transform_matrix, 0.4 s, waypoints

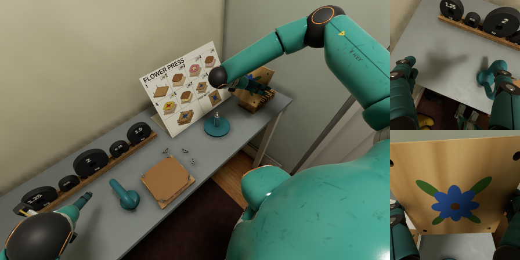R 524 -348 991, 11 -84 -53, -99 -13 0, 126, tips 0 -88 137, 12 89 137, -12 87 137. L 392 430 1001, 51 27 -82, 46 -89 -1, 126, tips 0 75 145, 12 -74 147, -12 -74 147. Base. Camera 99 184 1483, 55 -30 -78, -56 -83 -7
right matrix: 0.072 -0.991 0.110 0.524 -0.525 -0.132 -0.841 -0.348 0.848 0.003 -0.530 0.991; gripper: 0.126; thumb: 0.000 -0.088 0.137; index: 0.012 0.089 0.137; middle: -0.012 0.087 0.137
left matrix: 0.726 0.460 0.511 0.392 0.373 -0.888 0.270 0.430 0.577 -0.006 -0.816 1.001; gripper: 0.126; thumb: 0.000 0.075 0.145; index: 0.012 -0.074 0.147; middle: -0.012 -0.074 0.147
base: 0.000 0.000 0.000

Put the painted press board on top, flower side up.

right matrix: 0.094 -0.991 0.097 0.508 -0.675 -0.135 -0.725 -0.265 0.732 0.003 -0.682 0.991; thumb: 0.000 -0.067 0.147; index: 0.012 0.069 0.146; middle: -0.012 0.068 0.146
left matrix: 0.728 0.460 0.508 0.392 0.373 -0.888 0.269 0.429 0.575 -0.007 -0.818 1.002
base: -0.001 0.000 0.000
